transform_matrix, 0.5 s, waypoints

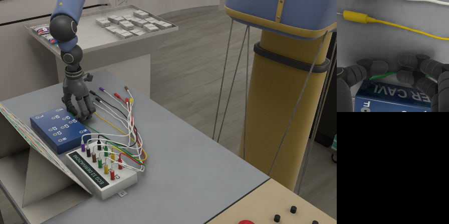R 663 -466 2, 0 0 -100, -3 100 0, 15, tips 0 -20 158, 15 18 160, -15 17 158. Base. Camera 1382 607 836, -64 -55 -54, -67 75 3
matrix: -1.000 -0.030 0.001 0.663 -0.030 1.000 -0.003 -0.466 -0.001 -0.003 -1.000 0.002; gripper: 0.015; thumb: 0.000 -0.020 0.158; index: 0.015 0.018 0.160; middle: -0.015 0.017 0.158
base: 0.000 0.000 0.000

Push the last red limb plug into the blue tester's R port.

matrix: -1.000 -0.028 0.000 0.663 -0.028 1.000 -0.004 -0.472 0.000 -0.004 -1.000 0.006; gripper: 0.017; thumb: 0.000 -0.020 0.159; index: 0.015 0.019 0.160; middle: -0.015 0.020 0.162
